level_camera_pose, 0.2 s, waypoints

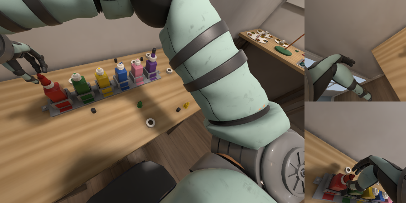R -285 259 225, 0 100 0, -21 0 98, 29, tips 12 19 104, 18 60 105, 3 60 105. L -486 123 -44, 0 100 0, 77 0 -64, 81, tips 13 10 103, 18 -89 104, 3 -90 105. Base. Camera 407, 14 82 55, 99 -17 0
R429565306500600500479500598029t500500500i500500500m500500500 L378531239500600500577500436081t500500500i500500500m500500500 B500500500

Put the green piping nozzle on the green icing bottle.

R433558306500600500483500599031i500501500m500501500 L379531239500600500577500436081
